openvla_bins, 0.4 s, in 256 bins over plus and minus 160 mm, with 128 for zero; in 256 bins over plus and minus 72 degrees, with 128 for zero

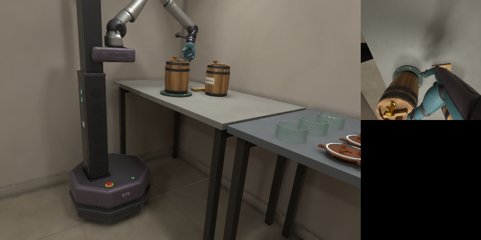R 22 -398 1517, -27 67 -70, 7 73 68, 96, tips 15 -12 123, 24 102 126, 6 106 126, -10 40 65, -22 39 57. Base. Camera 1073, 6 -95 -29

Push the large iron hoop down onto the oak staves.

132 115 137 128 128 128 255 128 128 128 128 128 128 128 128 128 128 128 129 129 128 129 128 128 128
